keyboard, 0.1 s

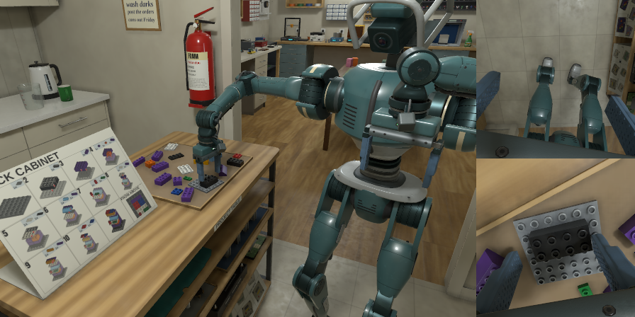R -112 558 1050, -1 100 1, -64 0 -77, 73. L 312 311 584, 0 100 0, -77 0 64, 110. Base. Camera 613, -1 43 90, 100 1 0

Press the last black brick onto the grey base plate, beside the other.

R> d4 r3 w7 e4 z3
